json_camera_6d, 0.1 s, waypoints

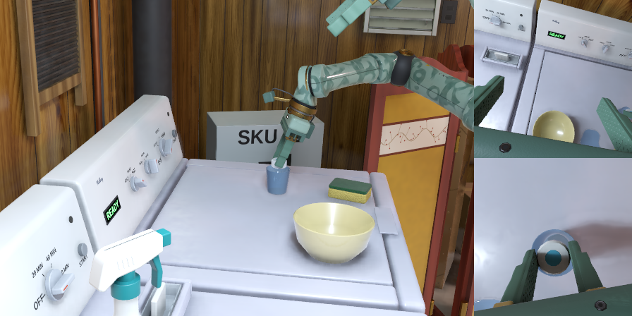R 104 3 1505, -38 88 29, -4 -33 94, 37. L 164 -224 1015, -71 64 31, 12 -32 94, 110. Camera 571, 3 -95 -32
{"right": {"position": [0.104, 0.003, 1.505], "rotation": [-0.926, -0.343, -0.160, -0.041, -0.329, 0.943], "gripper": 0.037}, "left": {"position": [0.164, -0.224, 1.015], "rotation": [-0.697, -0.702, -0.146, 0.123, -0.317, 0.940], "gripper": 0.110}}

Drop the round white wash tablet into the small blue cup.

{"right": {"position": [0.104, 0.008, 1.506], "rotation": [-0.926, -0.343, -0.159, -0.040, -0.329, 0.943], "gripper": 0.031}, "left": {"position": [0.164, -0.224, 1.015], "rotation": [-0.706, -0.694, -0.143, 0.123, -0.318, 0.940], "gripper": 0.110}}
